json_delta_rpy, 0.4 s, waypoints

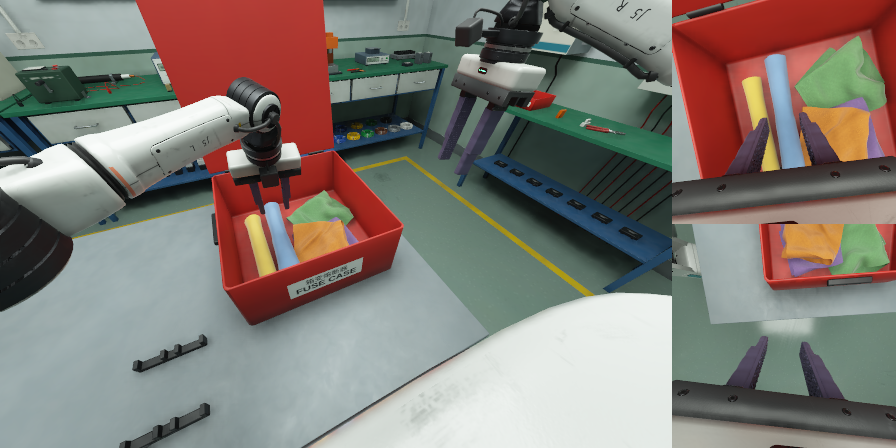R 416 -425 1072, 0 8 -100, 97 -23 -2, 51. L 595 -75 941, 28 1 -96, -8 -100 -3, 48. Base. Head -25 45. Camera 144 -34 1302, 64 -30 -71, -42 -91 0

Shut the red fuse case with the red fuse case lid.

{"right": {"position": {"x": 0.0, "y": -0.2, "z": -0.1}}, "left": {"position": {"x": -4.9, "y": -1.0, "z": 19.5}, "rotation": {"roll": 0.1, "pitch": 2.1, "yaw": 0.0}}, "base": {"forward": -0.2, "left": 0.0, "turn_left": 0.0}}
